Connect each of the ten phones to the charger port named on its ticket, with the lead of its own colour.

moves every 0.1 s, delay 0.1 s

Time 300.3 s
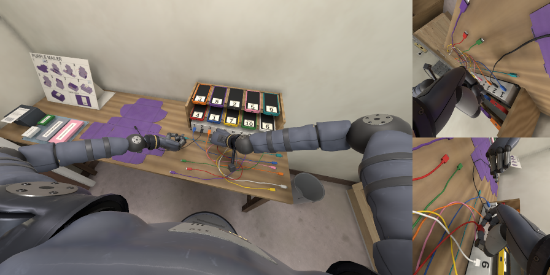C555 R520648347513585552405495531004t517533606i518560609m506545563r490543556l478542551e599560294 L475638350548520586432447550000t521456581i517452625m506456575r490460566l478461560e380574280 E514555

R493508510501497500500t501505497i502493496 L521506493
R493507511501497500500t500502498i501495497 L522506493500501499500
R497507513501498500500m500500501l501500501 L525507492
R500506514t500502499r500500501 L529509490
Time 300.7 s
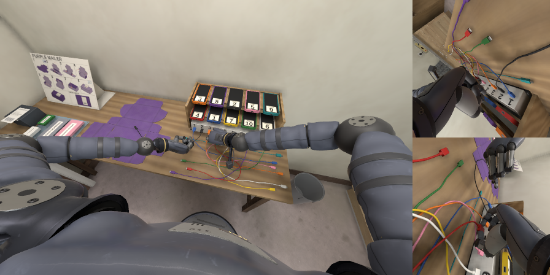C555 R517652352511584554404495527004t517533606i518560609m506545563r490543556l478542551e595563296 L484641347549519585432448551000t521456581i517452625m506456575r490460566l478461560e384573289 E514555

R502505515m500500502 L531509492499500501500
R503505516 L534514494499500501500
R503504515 L534516498
R502503508 L529516502e529512521
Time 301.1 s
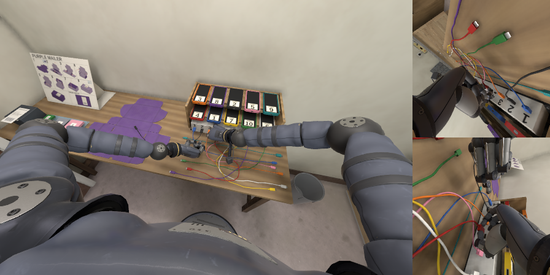C555 R517654359510584554404495526004t517533606i518560609m506545565r490543557l478542552e592565297 L498645345549520585432447551000t521456581i517452625m506456575r490460566l478461560e394574302 E514555

R501501502 L523515505
L518513506
L513510505
L507505503
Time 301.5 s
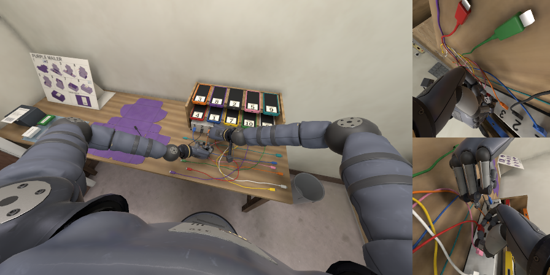C555 R518655360510584554404495526004t517533606i518560609m506545565r490543557l478542552e591566297 L507652347549520585432447551000t521456581i517452625m506456575r490460566l478461560e404580309 E514555

hold
hold
R500500501 L501499502
R501500503501501501500 L503499505
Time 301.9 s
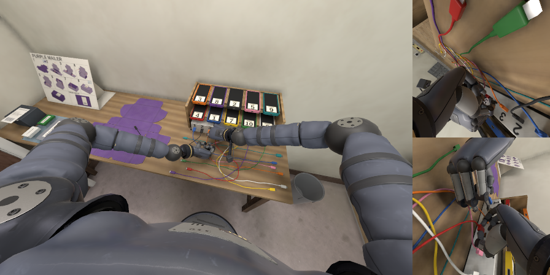C555 R518655360510584554404495526004t517533606i518560609m506545565r490543557l478542552e591566297 L508652347549520585432447551000t521456581i517452625m506456575r490460566l478461560e406581310 E514555

R501500504 L505500508
R501500505500501501500 L507501509
R501499506 L507500510
R501499506 L506501511
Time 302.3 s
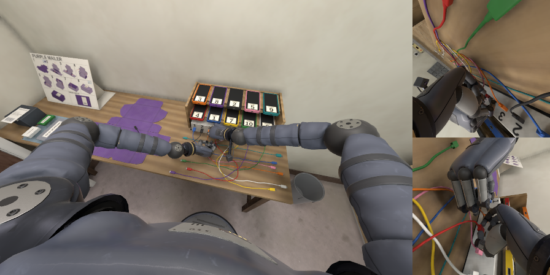C555 R518655362510583554404494527004t517533606i518560609m506545565r490543557l478542552e591567297 L510653350549520585432447551000t521456581i517452625m506456575r490460566l478461560e408581311 E514555

R501499504 L506500510
R500500503 L506500508
R501500503 L506500507
Rt500503499i501494498l500499501 L505500507
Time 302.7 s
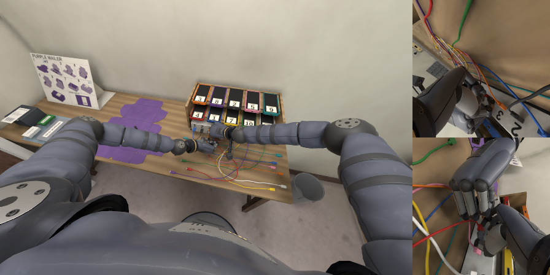C555 R518654364510583554404493528004t518533606i518560608m506545565r490543557l478542552e590566298 L513653355549520585432447551000t521456581i517452625m506456575r490460566l478461560e411582313 E514555

R501500503t499504498i501493497m500500499l500499500 L504500506
Rt499505498r500500499l500500499 L503500505
R500501502t500506497i502492496m500500498 L502500505
Rt500507497 L501500506
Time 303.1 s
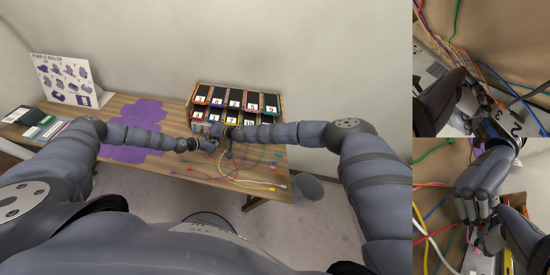C555 R519654364510583554404494528004t518533606i518560609m506545564r490543557l478541552e590566298 L515653357549520585432447551000t521456581i517452625m506456575r490460566l478461560e413582314 E514555

Ri502491495 L501500506
R501501502 L501500506
R501501503r500501499 L501499507
L501498509
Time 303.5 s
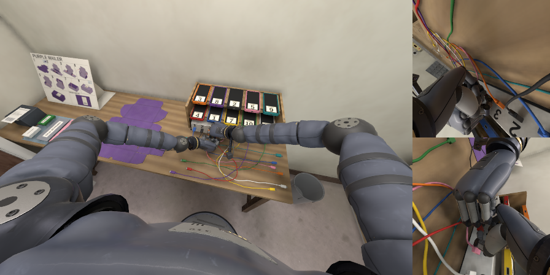C555 R519654365510583554404494528004t519533606i519559609m506545563r490543557l478541551e590566298 L515653359549521585432448552000t521456581i517452624m506456575r490460566l478461560e414582314 E514555

hold
L502499509
hold
hold
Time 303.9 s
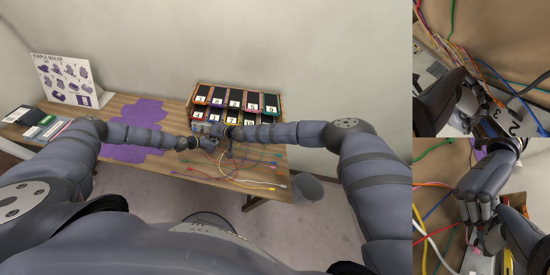C555 R519654365510583554404494528004t519533606i519559609m506545563r490543556l478541551e590566299 L515653359549521584433448552000t521456581i517453624m506456575r490460566l478461560e414582314 E514555

L501499503
L499499497
L496500490
R501501502 L493501484
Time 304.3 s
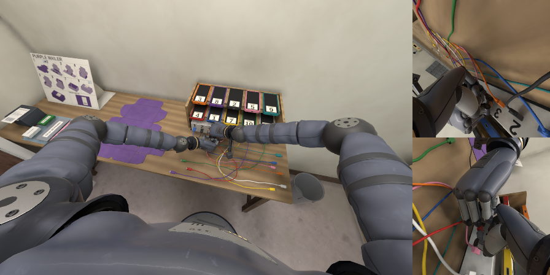C555 R518654365510583554404493528004t519533606i519559608m506545563r490543556l478541551e590566298 L514652358549520585432447551000t521456581i517452625m506456575r490460566l478461560e413582314 E514555

R500501499 L490500481
R500501496 L488500482
R499501493t499506497i501492496 L489501485
R498500492t499504498i500494497 L492501488
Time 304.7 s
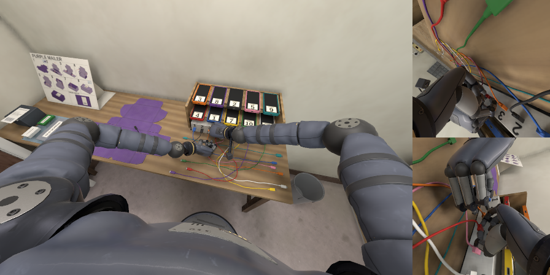C555 R519655363510583554404494528004t518533606i519559609m506545563r490543556l478541551e590566297 L510652350549520585432447551000t521456581i517452625m506456575r490460566l478461560e409581311 E514555

R498500492t499503498i500495497r500499501 L496500493
R499500493m500500501l501500501
R499500495
Rm500500502r500500501
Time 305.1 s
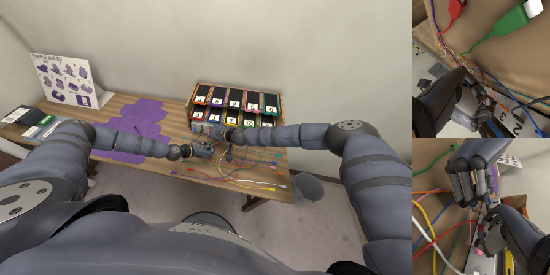C555 R518655361510583554404494528004t517533606i518560609m506545563r490543557l478541551e592567297 L509652347549520585432447551000t521456581i517452625m506456575r490460566l478461560e406582309 E514555

hold
hold
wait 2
R501500501502500498500
R501499502504500497500
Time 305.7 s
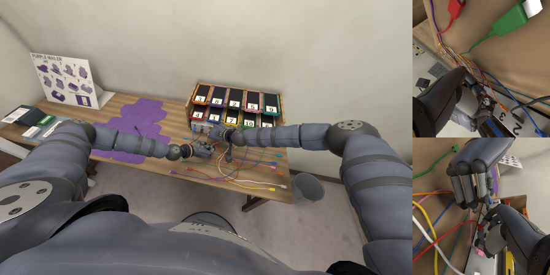C555 R518655360510583554404493528004t517533606i518560609m506545565r490543558l479541552e592567297 L508653347549520585432447551000t521456581i517452625m506456575r490460566l478461560e406582309 E514555

R500499502505500497500
R500499502505500497500
R501500503504500497500
R501500504
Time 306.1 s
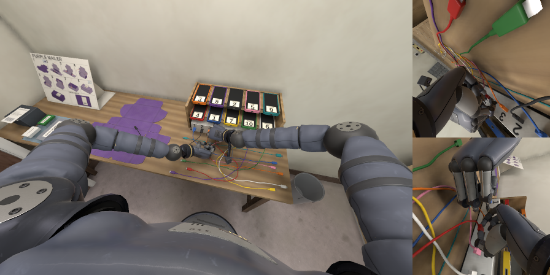C555 R518654361514579560404496527004t517533606i518560609m506545565r490543558l479541552e592569296 L508653348549520585432447551000t521456581i517452625m506456575r490460566l478461560e406582309 E514555

R501500505
R501500505
R501500505e497496502 L500500502
R501500504 L501500504500500501500
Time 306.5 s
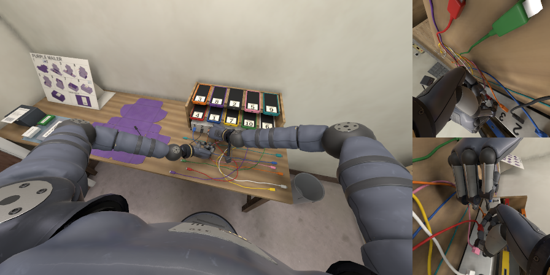C555 R518654363515578561404497527004t517533606i518560609m506545565r490543558l479541552e591569297 L508653347549520585432447551000t521456581i517452625m506456575r490460566l478461560e406582309 E514555

L504500506
R501500501 L507500509e509498507
L508501510e509499507
R502500502 L507501511
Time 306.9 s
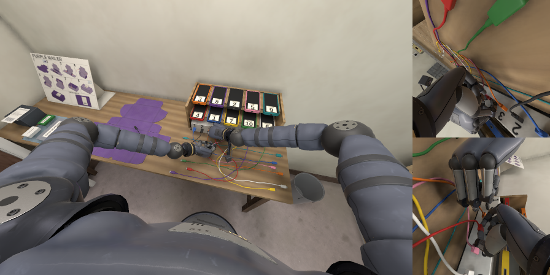C555 R519654364515578561404497527004t518533606i518560609m506545565r490543558l479541552e590568297 L510653350549521585433447551000t521456581i517452625m506456575r490460566l478461560e409581311 E514555

R502500501t500503499i501494497 L506501509
Rt500504499i501493497m500500499 L506500509
R501500502t500505498r500500499 L505500508
R499500503t500506497i501492496m500500498l500500499 L505500507
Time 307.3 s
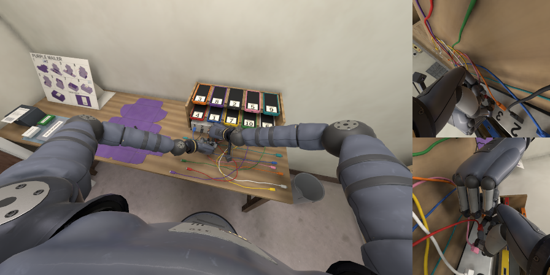C555 R519654364514578561404497527004t518533606i518560608m506545565r490543558l479541552e591568297 L513653354549521585433447551000t521456581i517452625m506456575r490460566l478461560e412581313 E514555

Rt500507497i502491496 L504500505
R499500502i502490495r499501499 L503500505
L502500505
R500501502 L502500505
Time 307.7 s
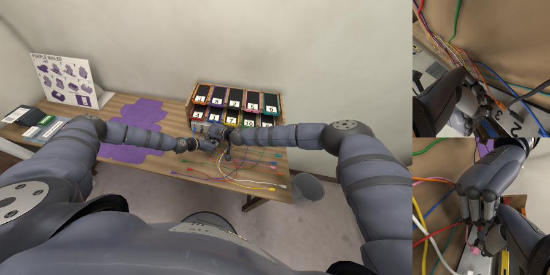C555 R518654365515578561404497527004t518533606i518559609m506545563r490543557l478541551e590568298 L514653357549521585433447551000t521456581i517452625m506456575r490460566l478461560e413581314 E514555

R502501502l500501500 L501500505
L501500506
L501500507
L501499509
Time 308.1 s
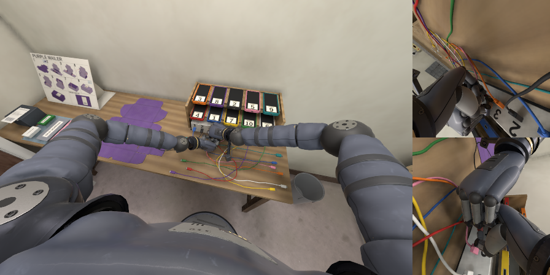C555 R519654365514578561404497527004t518533606i518559609m506545563r489543556l478542551e590568298 L515653358549521585433447552000t521456581i517452625m506456575r490460566l478461560e414582314 E514555

hold
hold
R502500502 Li500501500
hold
